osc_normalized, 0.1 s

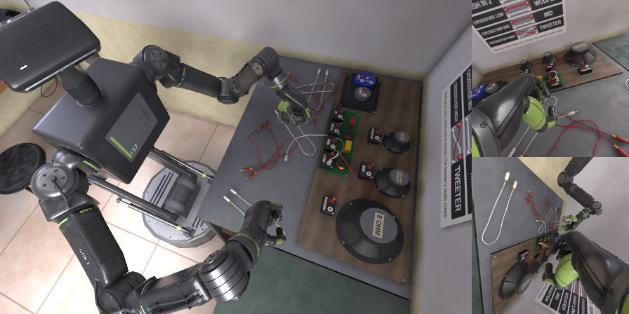R 576 -107 224, 68 35 -64, -54 83 -12, 10, tips 17 29 106, 18 65 107, 6 44 74, -10 40 66, -21 39 60. L 519 231 150, 9 -40 -91, -99 -11 -4, 10, tips 18 -29 106, 18 -65 108, 6 -43 74, -10 -40 66, -22 -39 59. Base. Camera 567 -240 807, -24 40 -88, 93 36 -9

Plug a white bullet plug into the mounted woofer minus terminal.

[0.000, 0.000, 0.000, 0.000, 0.000, 0.000, 0.78, 0.000, 0.000, 0.000, 0.000, 0.000, 0.000, 0.000, 0.000, 0.000, 0.000, 0.000, 0.000, 0.000, 0.000, 0.000, 0.005, -0.001, -0.074, 0.000, 0.000, 0.000, 0.80, 0.000, 0.000, 0.000, 0.000, 0.000, 0.000, 0.000, 0.000, 0.000, 0.000, 0.000, 0.000, 0.000, 0.000, 0.000, 0.000, 0.000, 0.000]
